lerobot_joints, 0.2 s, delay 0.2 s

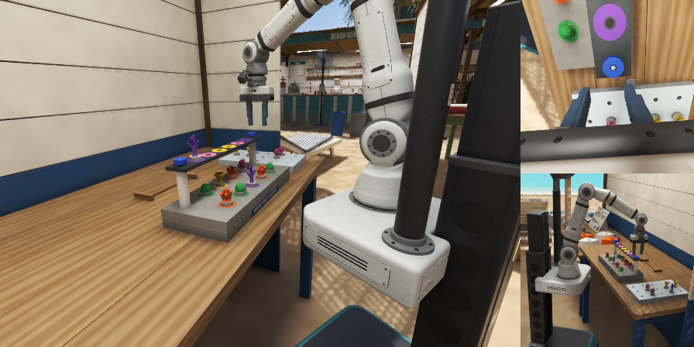R joints -11 10 110 0 61 71, 495 87 203, -1 1 -100, 87 49 0, 43. Torso joints 419. Base. Camera -263 633 314, 77 -56 -31, -59 -80 -2
{"j1.pos": -11.1, "j2.pos": 9.6, "j3.pos": 110.1, "j4.pos": 0.5, "j5.pos": 60.6, "j6.pos": 71.3, "grip.pos": 39, "t1.pos": 418.7, "forward.pos": 0.0, "left.pos": 0.0, "turn_left.pos": 0.0}

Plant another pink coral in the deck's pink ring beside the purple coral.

{"j1.pos": -0.5, "j2.pos": 17.0, "j3.pos": 107.3, "j4.pos": 0.0, "j5.pos": 55.8, "j6.pos": 60.9, "grip.pos": 39, "t1.pos": 418.7, "forward.pos": -0.3, "left.pos": 0.0, "turn_left.pos": 0.0}
